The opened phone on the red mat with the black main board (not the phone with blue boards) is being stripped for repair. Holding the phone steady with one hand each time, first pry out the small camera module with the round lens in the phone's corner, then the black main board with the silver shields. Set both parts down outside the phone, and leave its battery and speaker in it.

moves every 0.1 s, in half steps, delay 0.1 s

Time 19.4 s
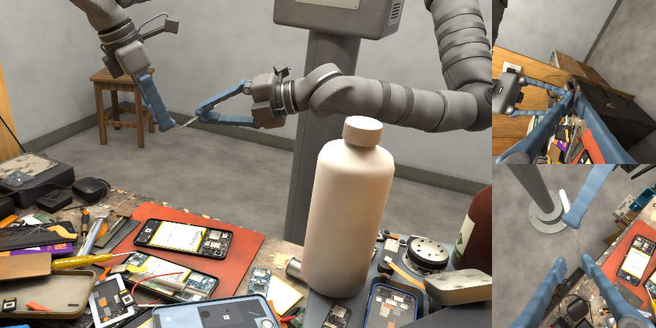C528 R464580436533593513549495413030e453517509 L482575443409533524538590519001e623563445

R507526444471466523500 L520506430531468479500
R507526444471466523500 L516508431531468477500
R509526443471464523500 L516510431531466477500
R509526443473466523500 L514510431531466477500
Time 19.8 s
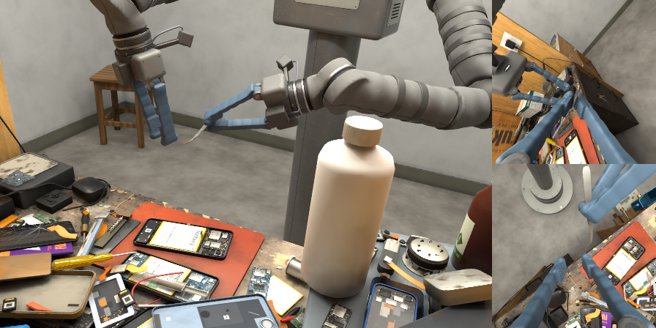C528 R465584427520598504566489425033e456520508 L485576433410540516543581540001e625561443

R509526443473466523500 L516510429531466477500
R508526445473466523500 L516508429531466477500
R508526445471466523500 L516510429531466477500
R508524445471466523500 L516510431531466477500
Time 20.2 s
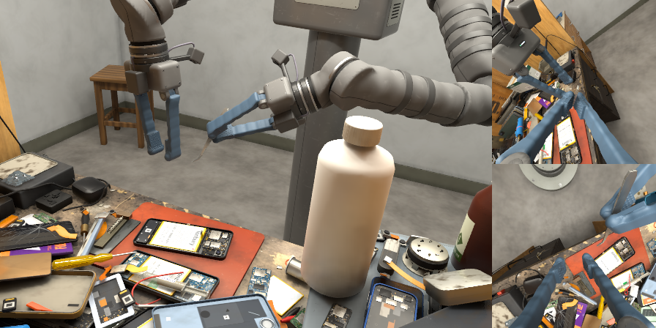C528 R467588419510599494578489438033e458522507 L488577423412548508543569558001e624559442

R509524443471466521500 L516510431531466477500
R509526443473464521500 L516510433533466478500
R509524443473466521500 L516510431533466478500
R510524445471466523503 L516510431533466476500
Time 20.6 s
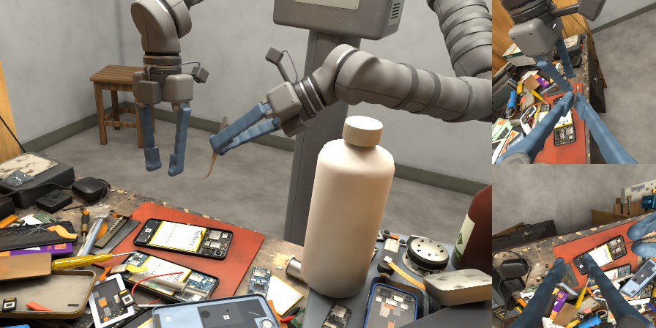C528 R468592409500598479590491458033e460526506 L491579411419558501537550578001e621555438

R510524449471466523500 L516508431531466475500
R508526453473468521500 L516508433531466475500
R507528461478474518500 L518510434531468477500
R506532468484480512500 L518510434531468477500
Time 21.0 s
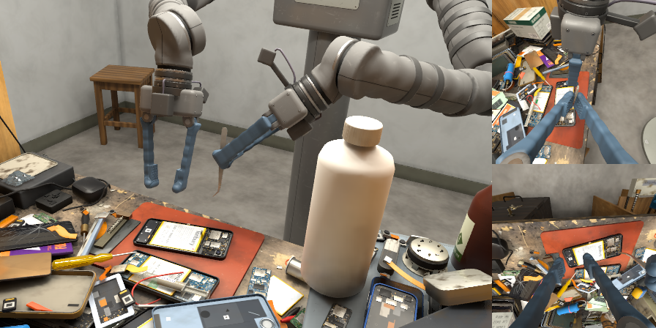C528 R470596401494593464597497476036e461530507 L493581401427568498526531591001e616550434

R504538480 L518510434531466477500
R502542486494494503500 L516510433531466477500
R501546494 L515512439529466477500
R500544496 L512516445527470479500
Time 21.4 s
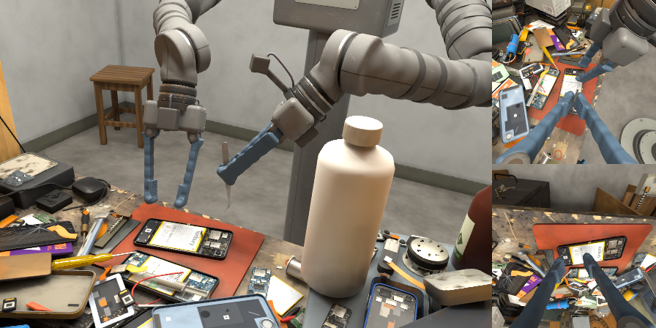C528 R470602398493591459599500483036e464533507 L496583390436576498512512599001e610544430

R500532498 L506526452520478484500e450482494
R500518500500500500500 L499538460513486489500
L492546467
L489548475
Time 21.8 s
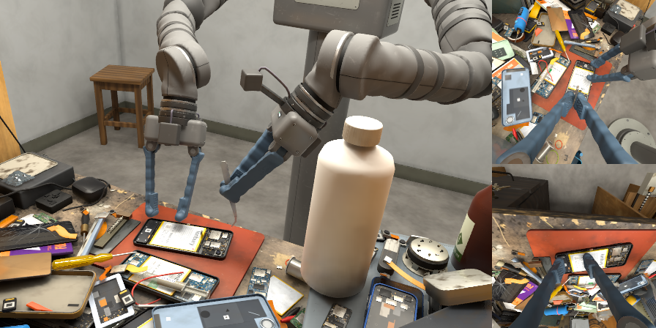C528 R470607398493591458599500483036e465535507 L497587383442582500501500600001e602542430

L490534483
L495520491
R500500500
hold
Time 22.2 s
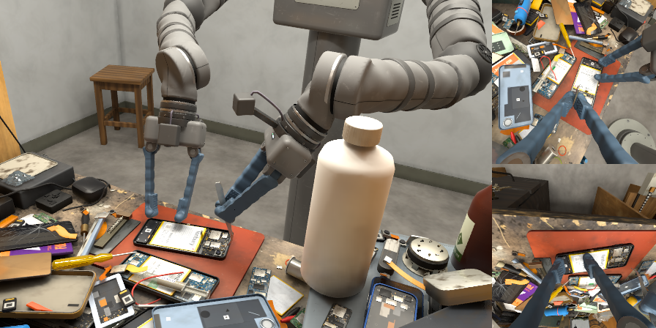C528 R470607398493591458599500483036e465535507 L496592380443582500500500600001e599542430

hold
hold
R500504500 L498506498499500506500
R500510500 L498512498499500512500
R502514500 L500514496496500516500
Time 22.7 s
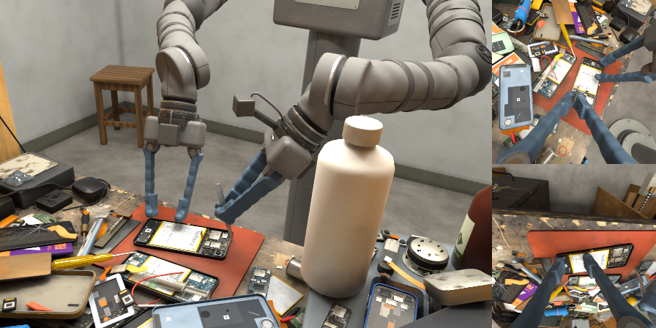C528 R470607398493591458599500483036e465535507 L496592380442581500500500600001e600543431

R502514500 L500514496496500514500
L500510498
L500510500
L498510500
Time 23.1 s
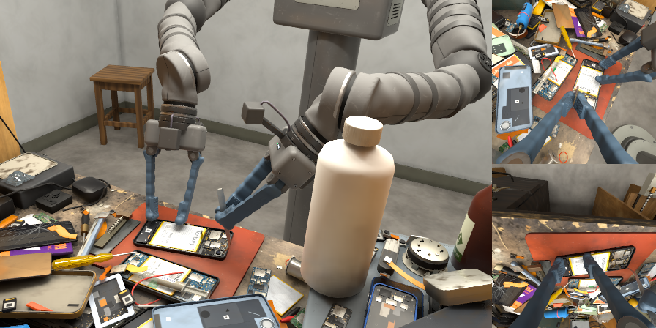C528 R470609398493591458599500483036e466536507 L495594379436577499500502600001e602547433

L500512500
hold
hold
hold
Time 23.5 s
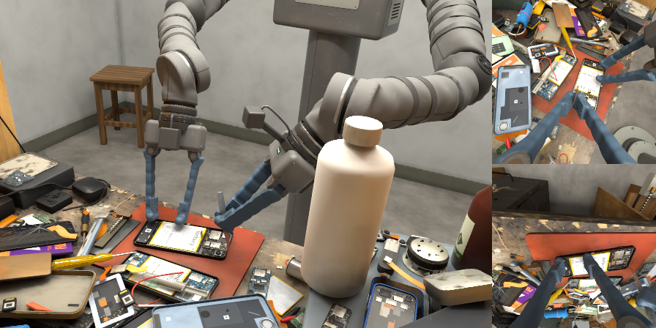C528 R470609398493591458599500483036e466536507 L495596379436577499500502600001e602547433

hold
hold
L498502500499494506500
L496500500501488510500
L496500502500486514500
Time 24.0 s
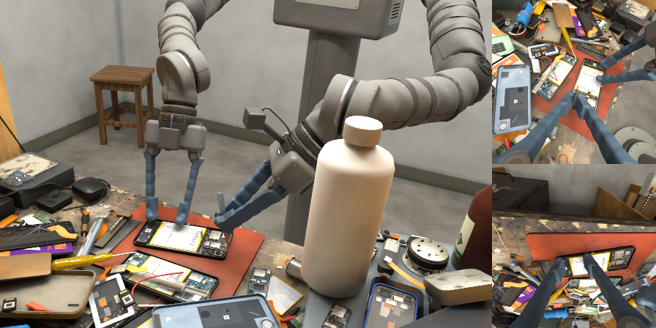C528 R470609398493591458599500483036e466536507 L495596379435576497497502600001e603549434

L494500501500486514500
L496500502499490512500
hold
hold
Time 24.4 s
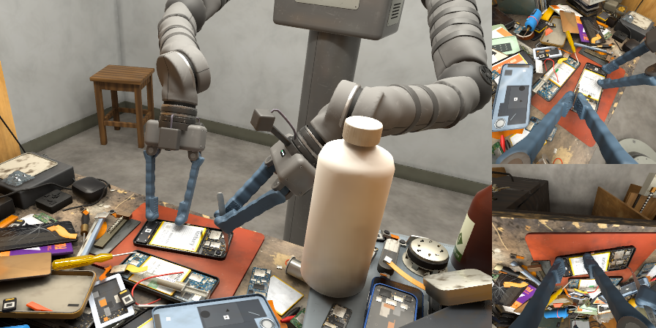C528 R470609398493591458599500483036e466536507 L495596380431572493491502600001e606552436

hold
hold
L500500500500498504500
L502500500501494508500
L506500501501492512500
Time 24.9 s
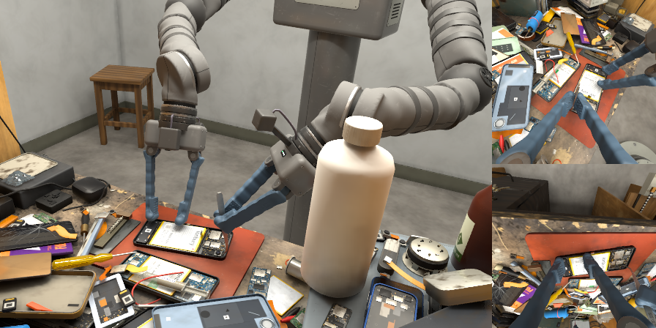C528 R470609398493591458599500483036e466536507 L495596380429570492490502599001e607553436

L506500501501492512500
L508500501499492512500
L508500501499492512500
L508500501499492512500
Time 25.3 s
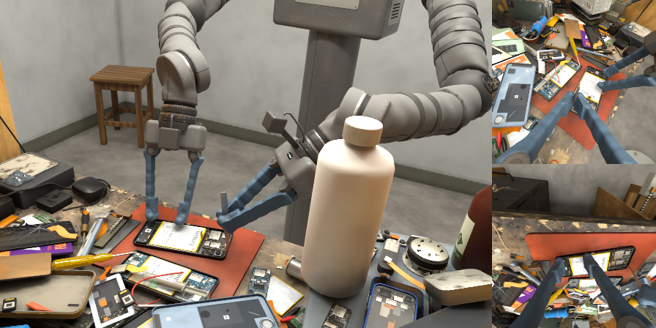C528 R470609398493591458599500483036e466536507 L496596380425565488485501599001e610557439

L508500499499492512500
L508500499501492512500
L508500499499492512500
L508500501499492512500
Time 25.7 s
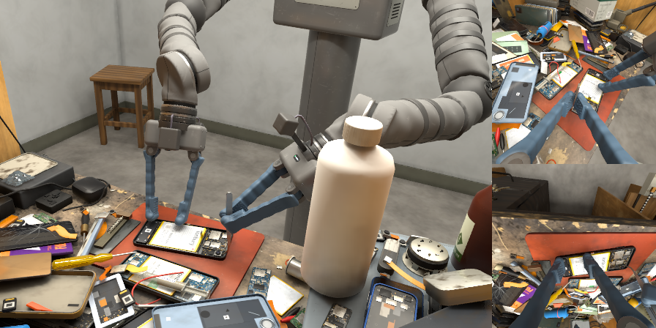C528 R470609398493591458599500483036e466536507 L497596380422560485481500598001e613561442

L508500501499492512500
L506502501498492514500
L506504501498492514500
L506504503496494514500
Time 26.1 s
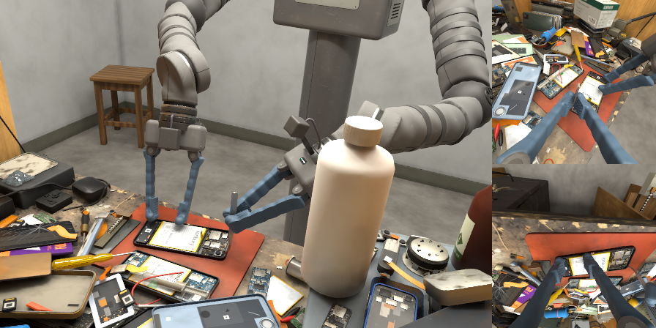C528 R470609398493591458599500483036e466536507 L498596380418554481477500597001e616564445

L506504503496494514500
L506504503496494514500
L506504503496494514500
L506504503497494512500
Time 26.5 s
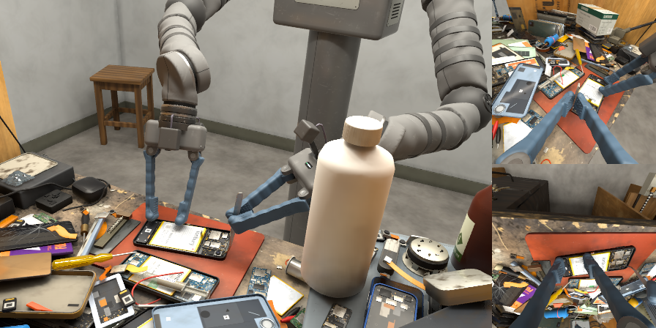C528 R470609398493591458599500483036e466536507 L499596380415547477474500596001e618568450

L504504502499496510500
L504506500499496508500
L502506500499498508500
L502506500499498508500
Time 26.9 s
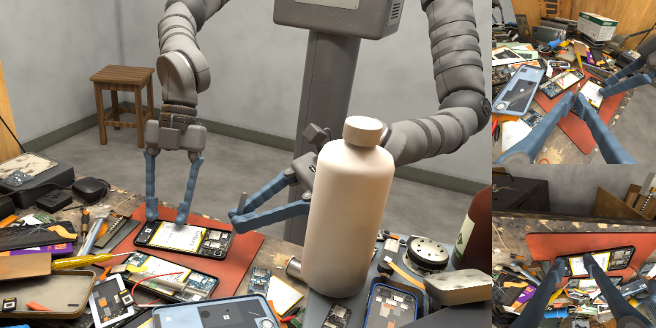C528 R470609398493591458599500483036e466536507 L500596381413542474472500596001e619571453

L502506502497498506500
L502506502497498506500
hold
L502506500500500504500
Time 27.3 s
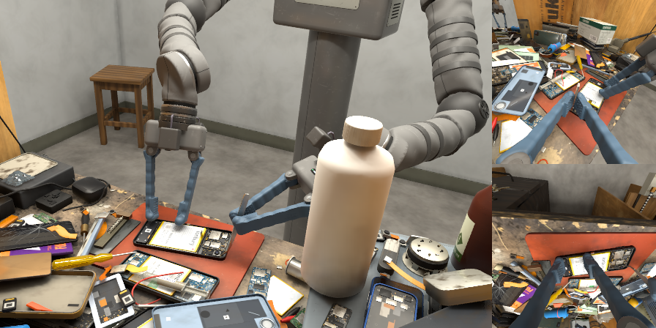C528 R470609398493591458599500483036e466536507 L500597381412538473471500596001e620572455

hold
hold
L500504500
hold
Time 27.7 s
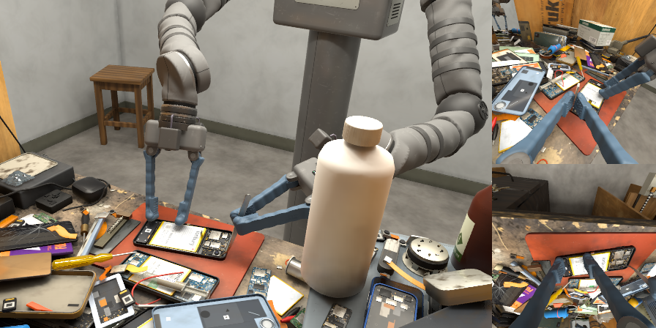C528 R470609398493591458599500483036e466536507 L500597381411537473471500596001e620572455

hold
L500504500500500500500
L502506500500498504500
L502506502497498506500
L502506502497498506500
L502506502497500506500
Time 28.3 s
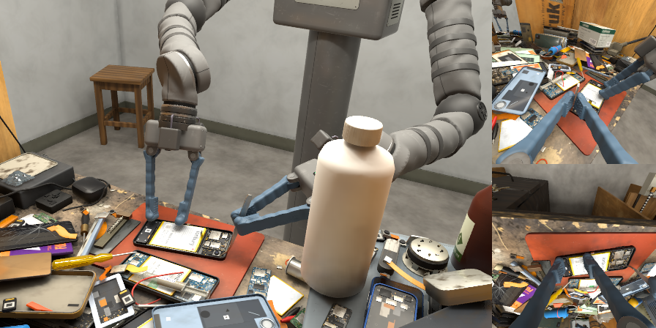C528 R470609398493591458599500483036e466536507 L501597381410534472470500595001e620574457

L502506502499500506500
L502506502499500508500
L500506502499498508500
L500506500497498508500
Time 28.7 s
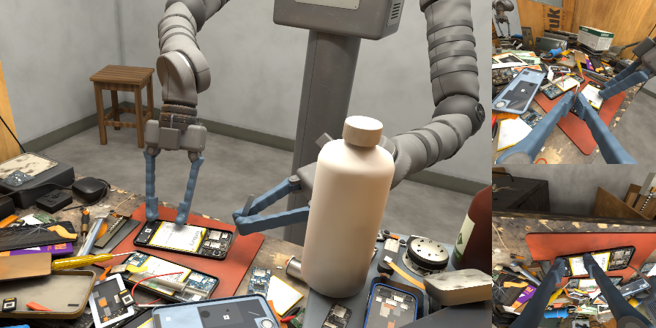C528 R470609398493591458599500483036e466536507 L501597381409530471469500595001e620575459

L500508500497500508500
L502506500497500508500
L502506500
L502506500500498504500
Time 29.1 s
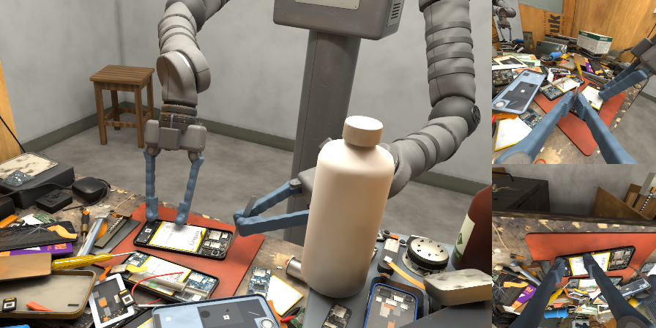C528 R470609398493591458599500483036e466536507 L501597381408525470469500595001e620577461

hold
L500504500500500500500
hold
hold
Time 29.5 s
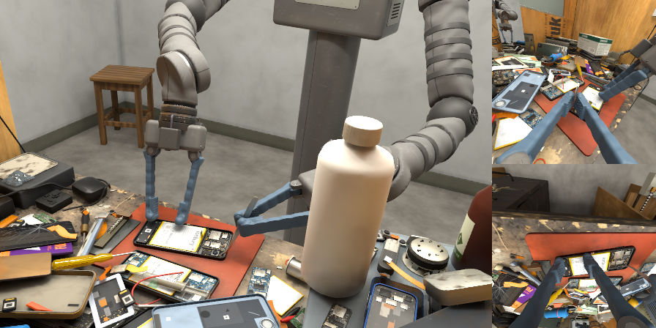C528 R470609398493591458599500483036e466536507 L502597381408524470469500595001e619577462

hold
L498502500501502494500
L496502500503502490500
L494500499503504488500
L494500497504504486500
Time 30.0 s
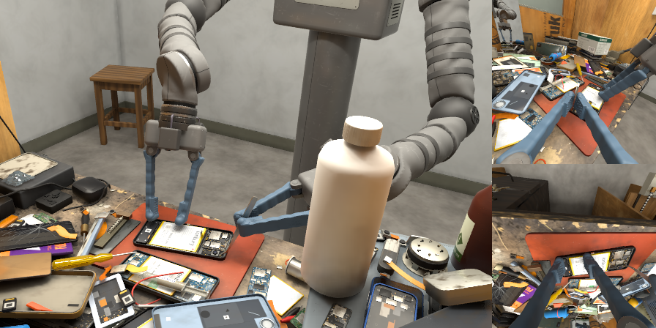C528 R470609398493591458599500483036e466536507 L501597381408526470469500595001e620576460

L492498497504504486500
L492498497504504486500
L492498497504504486500
L494498497504506486500
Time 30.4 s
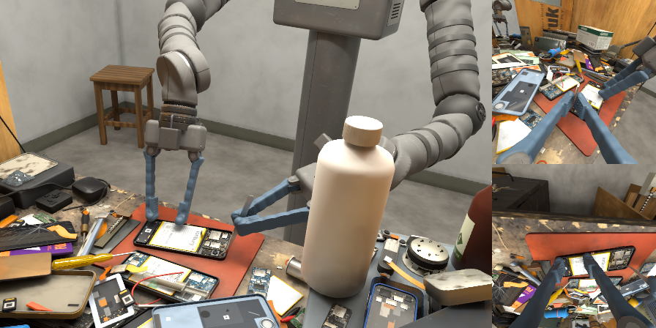C528 R470609398493591458599500483036e466536507 L500597381410533473471500596001e620573455

L495496495504506486500
L495496495504504486500
L495496495503504488500
L494496497505504489500
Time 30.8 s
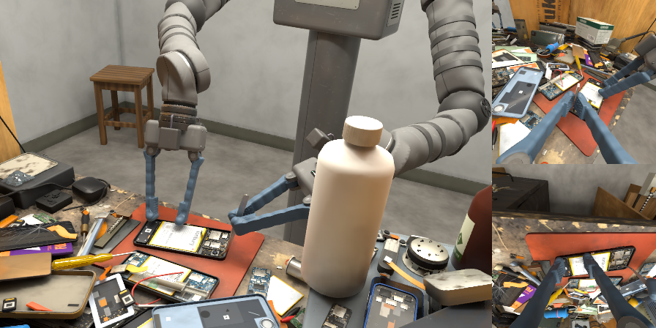C528 R470609398493591458599500483036e466536507 L500597380412541476474500597001e619569451

L494496497504506486500
L494496497504506486500
L492498497502508486500
L492500497502508486500
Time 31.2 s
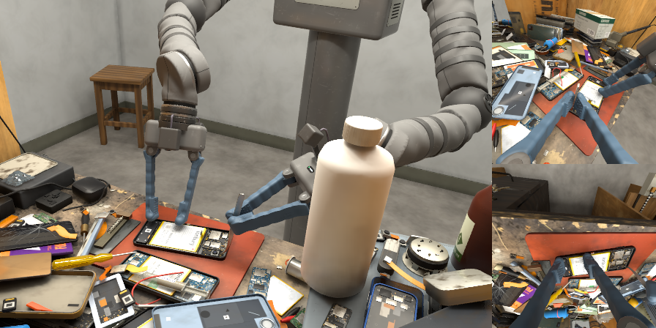C528 R470609398493591458599500483036e466536507 L499596380414547479477500597001e618566447

L492500497502508484500
L492500499502508484500
L492498497502508484500
L492500499502508484500
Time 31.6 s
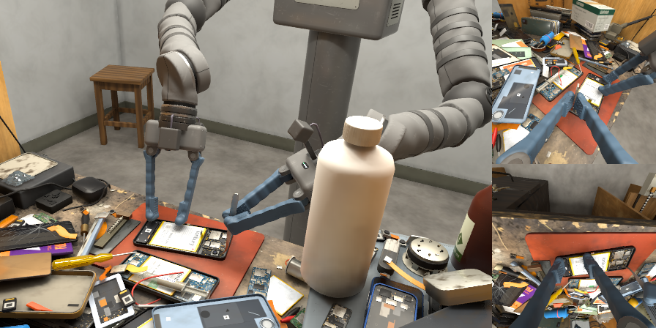C528 R470609398493591458599500483036e466536507 L497596380417554484481501598001e615562443

L492500499502508484500
L492500499502508486500
L492500497502508486500
L492500499504508486500
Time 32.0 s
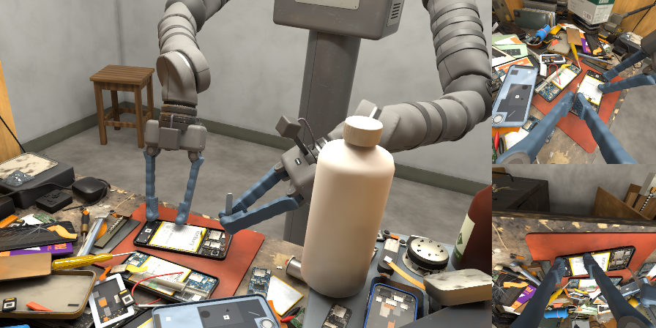C528 R470609398493591458599500483036e466536507 L496596379421561488485501599001e612558439

L492500499504508484500
L492500499502508484500
L492500497502508484500
L492500497502508486500
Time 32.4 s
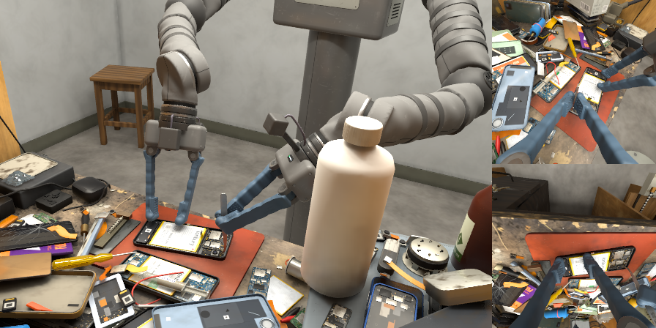C528 R470609398493591458599500483036e466536507 L495596379426567492490500599001e608553436

L492500497502508486500
L492500499502508486500
L492500499502508486500
L494500499502506486500
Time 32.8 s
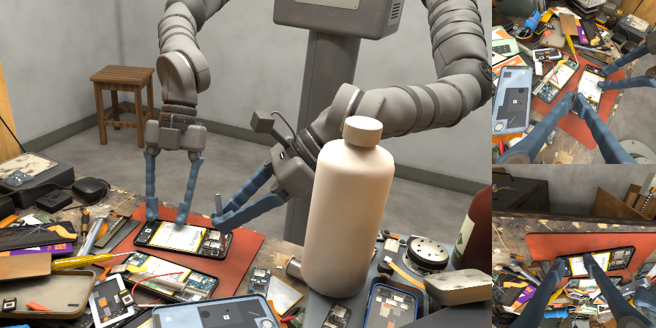C528 R470609398493591458599500483036e466536507 L494596379431572496494500600001e603549434

L494500499
L494500499
L492500501
L492500501
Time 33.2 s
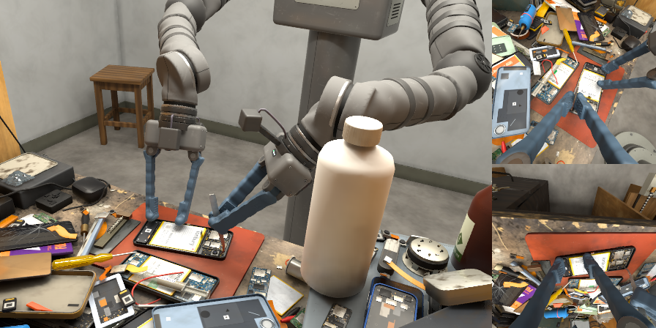C528 R470609398493591458599500483036e466536507 L493596379435576498496500600001e600546433

L492500501
L494500501
hold
hold
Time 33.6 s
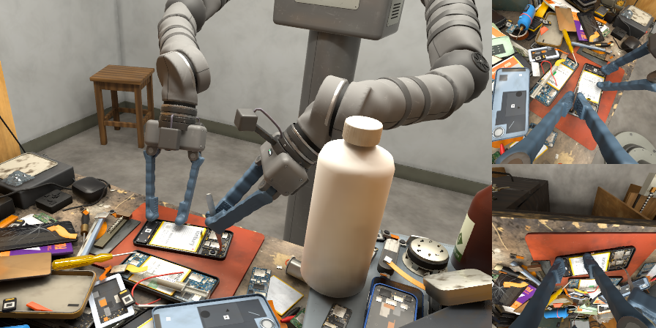C528 R470609398493591458599500483036e466536507 L492596379435576498496500600001e599546433

L498500500
hold
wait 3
L502500500496500502500
L502500502494500501500
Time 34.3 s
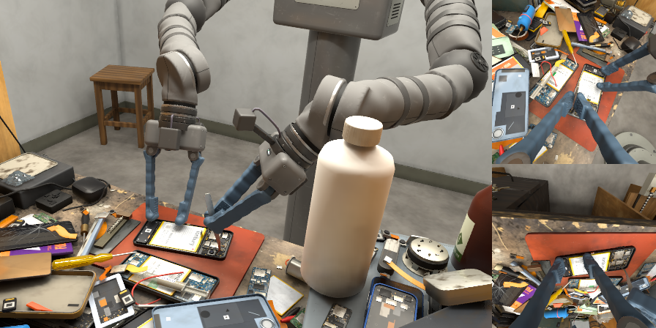C528 R470609398493591458599500483036e466536507 L491596379435576497496500600001e599546433

L504500500494500501500
L502502498
L500504496e497508506
hold
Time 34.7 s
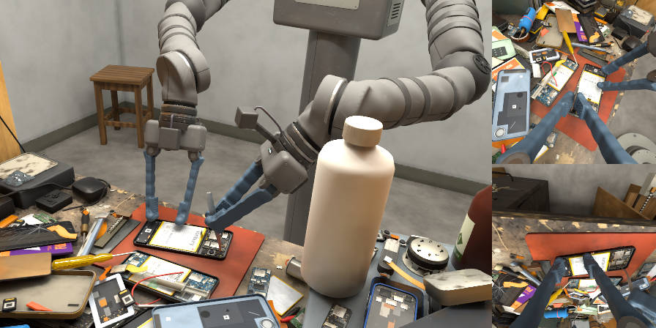C528 R470609398493591458599500483036e466536507 L492596379434575495496503600001e601547433

L498504498
hold
hold
hold
L500502500
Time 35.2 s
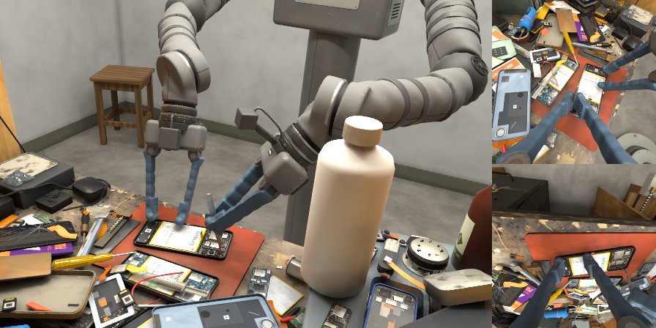C528 R470609398493591458599500483036e466536507 L492596379434575495496503600001e600548433

L500500500
L500498500
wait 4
Le505492495
Le512478485
Le517462476
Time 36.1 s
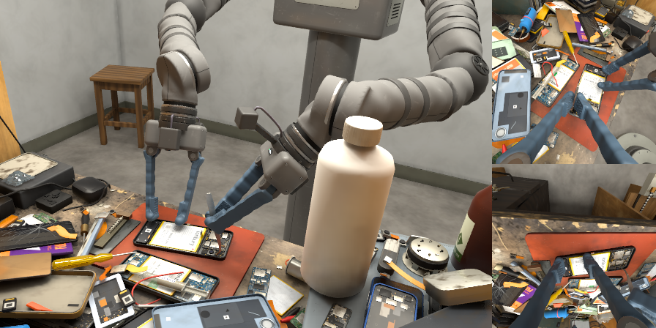C528 R470609398493591458599500483036e466536507 L492596379434575495496503600001e601547433

Le520452470
L500500500e518446470
Le515444472
L500500500500500500500e511442473
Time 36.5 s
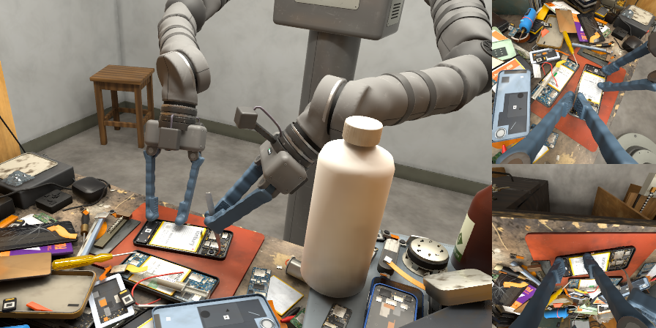C528 R470609398493591458599500483036e466536507 L491596379434575495496503600001e603539428

Le507442475
Le505442476
Le500442480
Le496442481
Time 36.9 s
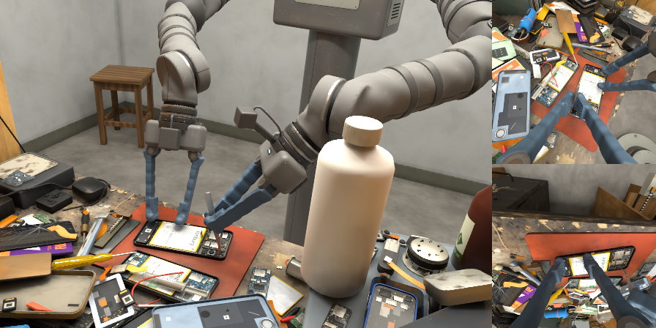C528 R470609398493591458599500483036e466536507 L491596379434575495496503600001e604530424

L502500498e496450485
Le495466489
L502500498
hold
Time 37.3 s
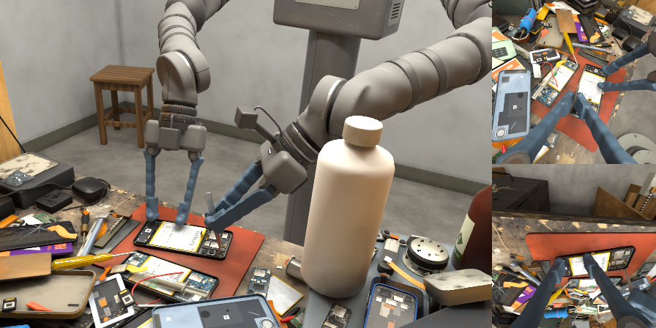C528 R470609398493591458599500483036e466536507 L492596379434575495496503600001e604524423

hold
hold
L498500500
L496500502
L494500501
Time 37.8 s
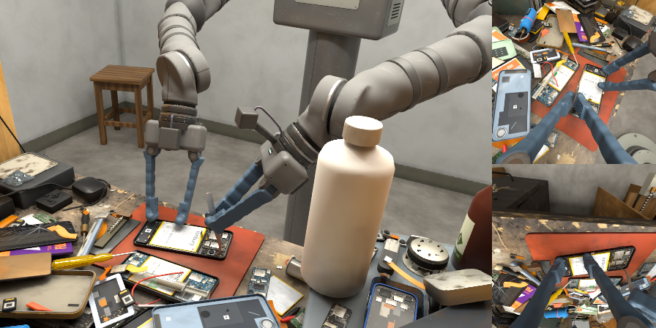C528 R470609398493591458599500483036e466536507 L492596379434575495496503600001e603523423

L494500501
L494500499
L494500499
hold
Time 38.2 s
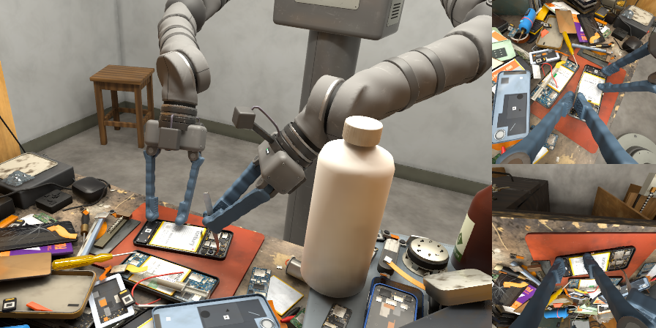C528 R470609398493591458599500483036e466536507 L491596379434575495496503600001e603524423

hold
hold
hold
L500496500
L500492500
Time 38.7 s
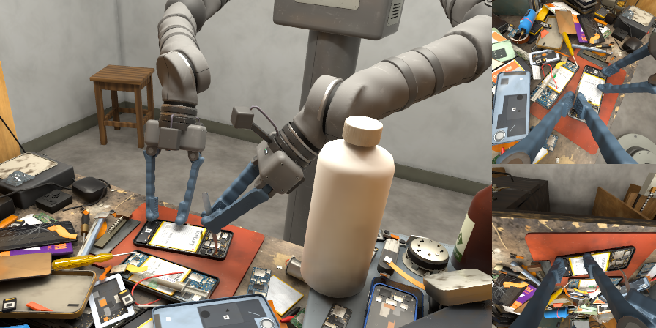C528 R470609398493591458599500483036e466536507 L490596379434575495496503600001e602524423

L498490500
L494490501
L488494503
L483496504
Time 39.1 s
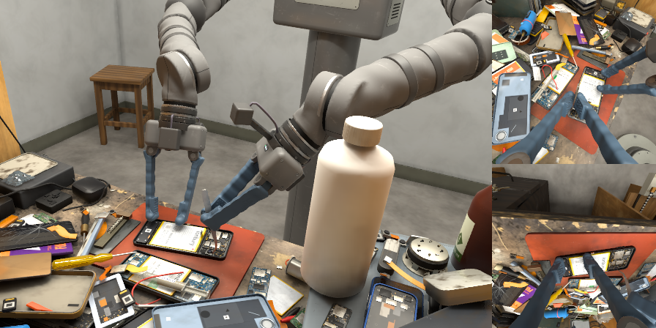C528 R471609398493591458599500483036e466536507 L490594379434575495496503600001e602523423

L481500504
L481502504
L486506502
L490508501
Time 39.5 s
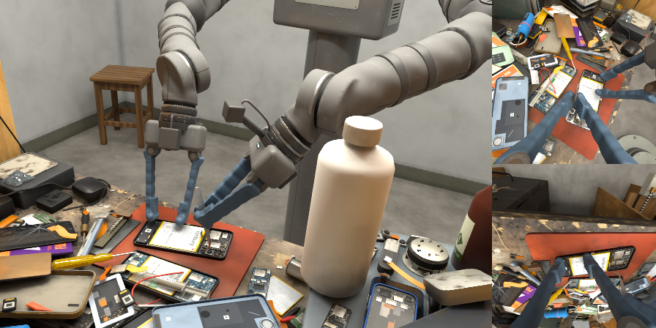C528 R471609398493591458599500483036e466536507 L487594380434575495496503600001e599523423

L494510499
L496510502
hold
L500504504
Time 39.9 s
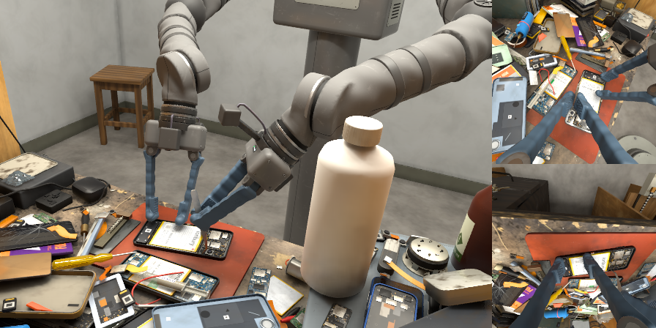C528 R471609398493591458599500483036e466536507 L486596380434575495496503600001e598524423

L500502504
L501500506
hold
L502500504
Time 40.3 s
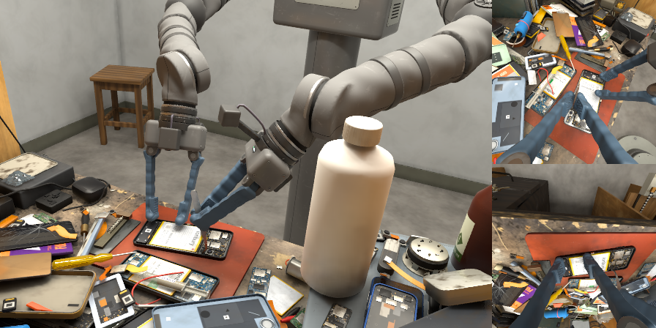C528 R471609398493591458599500483036e466536507 L486596380434575495496503600001e599524423

hold
hold
L500500502
hold
